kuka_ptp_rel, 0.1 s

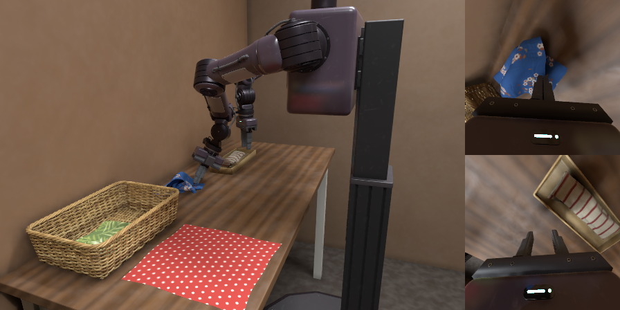R joints 92 59 -114 116 -70 -8 100, 390 -254 118, 0 0 -100, 71 -71 0, 37. L joints 77 -14 -121 59 -75 -24 121, 504 -14 31, 38 32 -87, -66 -56 -50, 0. Torso joints 782. Base. Camera -113 1038 489, 39 -88 -29, -92 -40 -3

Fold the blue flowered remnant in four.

L: PTP_REL {A1 0.68, A2 0.44, A3 0.64, A4 1.46, A5 -0.93, A6 -0.09, A7 0.82}
L: GRIP(0.0)
